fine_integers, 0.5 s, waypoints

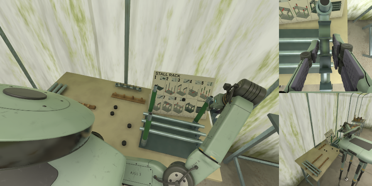R 663 -412 287, 44 8 -89, 24 -97 3, 27. Base. Camera 100 -236 781, 67 27 -70, 45 -89 9
66325,-41212,28702,-30078,-3744,-7198,2705,0,0,0

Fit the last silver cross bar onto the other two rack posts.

66248,-41122,30605,-30058,-3841,-7076,3778,-8,31,0
